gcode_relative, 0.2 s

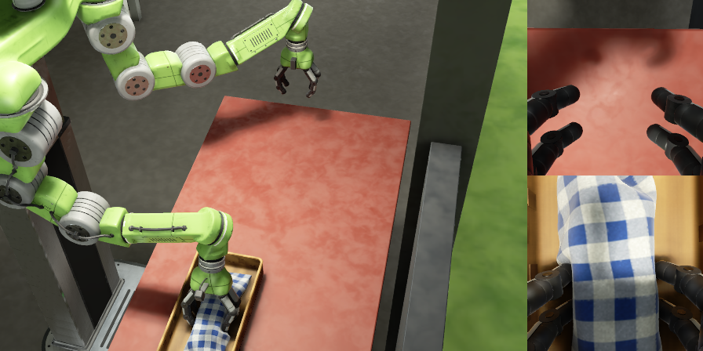R 454 -256 811, 1 -34 -94, -100 -3 0, 64, tips 18 -40 146, 18 40 146, -18 40 146, -18 -40 146. L 475 509 910, 0 0 -100, 100 0 0, 60, tips 18 38 147, 18 -38 147, -18 -37 147, -18 38 147. Base. Camera 885 -1092 2241, -22 66 -72, 96 27 -4

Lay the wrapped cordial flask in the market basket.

T1 G91 G1 X0.0 Y0.0 Z0.0 A0.0 B0.0 C0.0 S65.9
T1 M100 (thumb) 0.0 2.2 1.1
T1 M100 (ring) 0.0 1.6 0.0
T2 G91 G1 X0.0 Y0.0 Z0.0 A0.0 B0.0 C0.0 S60.6
